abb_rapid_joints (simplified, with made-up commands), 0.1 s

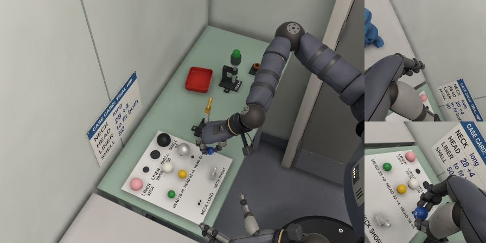R joints 106 42 -109 118 -126 70 -104, 547 -140 964, 9 -11 -99, 99 12 8, 18, tips 15 29 124, 24 61 125, 7 61 125, -10 41 57, -22 41 52. L joints 42 48 -16 144 -143 83 -41, 499 169 1169, 62 -78 -14, -73 -63 26, 96, tips 15 12 123, 21 -106 124, 4 -106 125, -13 -107 122, -28 -104 102. Torso joints 647. Camera 523 557 2058, 10 -59 -80, -99 -11 -3
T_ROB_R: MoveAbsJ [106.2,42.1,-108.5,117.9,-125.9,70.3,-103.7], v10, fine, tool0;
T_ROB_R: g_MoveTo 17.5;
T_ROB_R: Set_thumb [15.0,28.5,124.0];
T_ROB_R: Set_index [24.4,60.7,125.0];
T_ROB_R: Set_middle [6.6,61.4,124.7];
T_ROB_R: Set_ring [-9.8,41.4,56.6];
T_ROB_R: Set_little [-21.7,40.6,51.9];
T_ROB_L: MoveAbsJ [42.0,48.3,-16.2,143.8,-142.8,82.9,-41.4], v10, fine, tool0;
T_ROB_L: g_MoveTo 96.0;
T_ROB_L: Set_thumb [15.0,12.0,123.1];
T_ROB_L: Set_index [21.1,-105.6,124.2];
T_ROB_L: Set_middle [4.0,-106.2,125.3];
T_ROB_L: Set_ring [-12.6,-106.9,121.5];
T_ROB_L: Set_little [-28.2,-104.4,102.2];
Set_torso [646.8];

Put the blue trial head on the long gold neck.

T_ROB_R: MoveAbsJ [109.1,47.3,-107.8,117.6,-120.5,70.5,-102.5], v300, fine, tool0;
T_ROB_R: g_MoveTo 3.0;
T_ROB_R: Set_thumb [18.0,57.9,112.8];
T_ROB_R: Set_index [21.4,46.2,119.2];
T_ROB_R: Set_middle [5.9,47.8,118.6];
T_ROB_R: Set_ring [-9.8,41.6,56.2];
T_ROB_R: Set_little [-21.6,41.5,51.0];
T_ROB_L: MoveAbsJ [42.0,48.3,-16.2,143.8,-142.9,82.9,-41.4], v10, fine, tool0;
